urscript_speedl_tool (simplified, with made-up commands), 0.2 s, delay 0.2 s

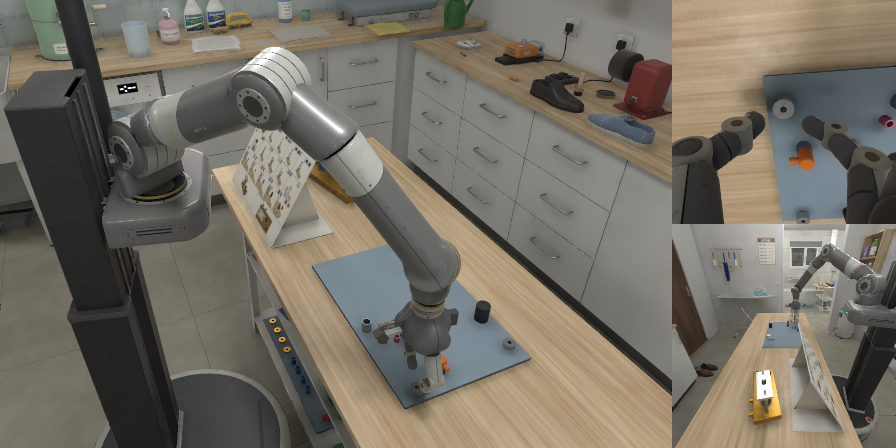R 164 867 739, 0 100 1, -29 -1 96, 38, tips 0 -32 176, 30 125 157, 0 29 178, -30 122 159. Base. Camera 936, 0 57 82, 100 0 0

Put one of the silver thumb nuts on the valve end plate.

speedl(in_tool([0.001, 0.003, 0.101, 0.00, 0.00, 0.00]), a=5)
rq_move(191)
set_thumb([0.000, 0.000, 0.000])
set_index([0.000, 0.000, 0.000])
set_middle([0.000, 0.000, 0.000])
set_ring([0.000, 0.000, 0.000])
set_base([0.000, 0.000, 0.00])
